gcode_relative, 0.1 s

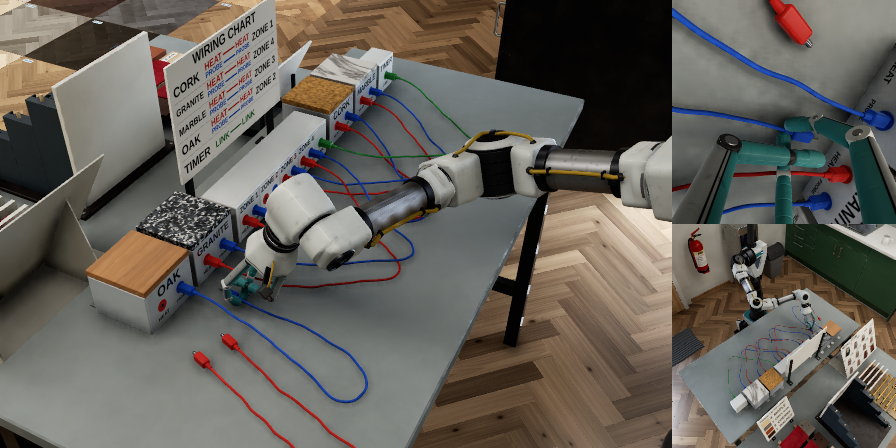R 735 -95 12, 44 -11 -89, 86 -21 46, 23, tips 0 37 173, 8 3 201, -8 4 201. Base. Camera 246 740 936, 28 -73 -62, -93 -36 0

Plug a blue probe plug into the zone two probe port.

G91 G1 X0.0 Y0.0 Z0.0 A0.0 B0.0 C0.0 S21.6
M100 (index) -1.9 -0.4 -1.1
M100 (middle) 1.5 -1.1 -1.4
